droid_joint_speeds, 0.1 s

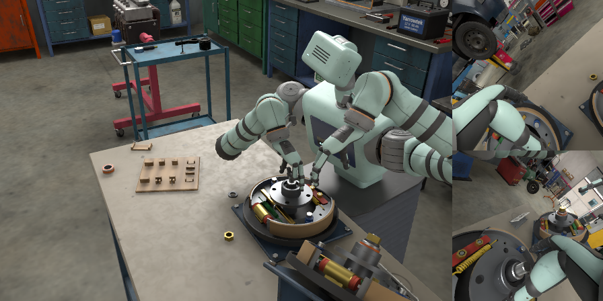R joints 86 14 -30 112 117 -126 58, 389 94 153, -1 0 -100, 11 99 0, 60, tips 13 -10 103, 13 89 104, 5 37 65. L joints 113 97 -48 119 140 -119 92, 444 281 299, 0 0 -100, -100 0 0, 81, tips 13 10 103, 18 -89 104, 3 -90 105. Torso joints 138. Base. Camera 1031 804 814, -45 -73 -51, -84 54 -3

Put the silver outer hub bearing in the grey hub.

[0.00, 0.00, 0.00, 0.00, 0.00, 0.00, 0.00, 0.25, 0.000, 0.000, 0.000, 0.000, 0.000, 0.000, 0.000, 0.000, 0.000, 0.00, 0.00, 0.00, 0.00, 0.00, 0.00, 0.00, 0.00, 0.000, 0.000, 0.000, 0.000, 0.000, 0.000, 0.000, 0.000, 0.000, 0.000, 0.000, 0.000, 0.00]
